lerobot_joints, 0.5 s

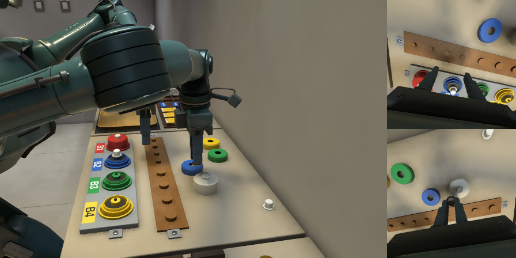R joints 112 22 -107 93 -72 80 -114, 471 -62 73, 4 0 -100, 0 -100 0, 15. L joints 122 28 -112 116 -65 73 -101, 364 77 77, -1 0 -100, 0 -100 0, 61. Torso joints 264. Base. Camera 323 -681 391, 21 91 -37, 98 -21 2
{"right_j1.pos": 111.8, "right_j2.pos": 21.8, "right_j3.pos": -107.4, "right_j4.pos": 92.8, "right_j5.pos": -72.0, "right_j6.pos": 79.9, "right_j7.pos": -113.5, "right_grip.pos": 14, "left_j1.pos": 122.3, "left_j2.pos": 27.7, "left_j3.pos": -112.4, "left_j4.pos": 115.8, "left_j5.pos": -65.5, "left_j6.pos": 73.4, "left_j7.pos": -101.1, "left_grip.pos": 55, "t1.pos": 263.7, "forward.pos": 0.0, "left.pos": 0.0, "turn_left.pos": 0.0}

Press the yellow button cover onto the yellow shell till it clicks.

{"right_j1.pos": 118.3, "right_j2.pos": 35.8, "right_j3.pos": -107.8, "right_j4.pos": 120.1, "right_j5.pos": -71.9, "right_j6.pos": 78.5, "right_j7.pos": -101.0, "right_grip.pos": 10, "left_j1.pos": 115.1, "left_j2.pos": 27.2, "left_j3.pos": -115.0, "left_j4.pos": 93.4, "left_j5.pos": -67.3, "left_j6.pos": 76.7, "left_j7.pos": -121.2, "left_grip.pos": 63, "t1.pos": 262.9, "forward.pos": 0.0, "left.pos": 0.0, "turn_left.pos": 0.0}
